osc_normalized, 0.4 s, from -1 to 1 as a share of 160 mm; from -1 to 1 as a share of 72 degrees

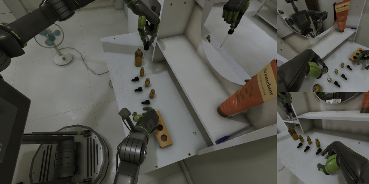R 500 55 55, -19 64 -74, 96 29 0, 17, tips 15 24 124, 15 69 125, 6 43 74, -10 40 66, -22 39 60. L 561 272 233, -8 -34 -94, -98 21 1, 0, tips 15 -38 124, 16 -57 126, 7 -44 70, -10 -41 62, -22 -40 56. Base. Camera 428 -161 594, 13 50 -86, 98 -19 4

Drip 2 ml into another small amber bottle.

[0.001, -0.002, -0.001, 0.000, 0.000, 0.000, 0.64, 0.000, 0.000, 0.000, 0.000, 0.000, 0.000, 0.000, 0.000, 0.000, 0.000, 0.000, 0.000, 0.000, 0.000, 0.000, 0.026, -0.308, -0.209, -0.001, -0.004, -0.097, 1.00, 0.000, 0.000, 0.000, 0.004, 0.005, -0.007, 0.000, 0.000, 0.000, 0.000, 0.000, 0.000, 0.000, 0.000, 0.000, 0.000, 0.000, 0.000]
